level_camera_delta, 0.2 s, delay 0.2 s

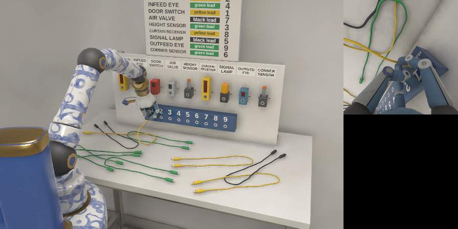R -120 690 1494, 14 95 27, 41 -30 86, 14, tips 0 29 103, 8 -3 141, -8 -1 141. Base. Camera 781, -1 41 91, 100 2 0

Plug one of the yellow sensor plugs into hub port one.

R500500499500500500497t500500500i486501493m514500493 B500500500
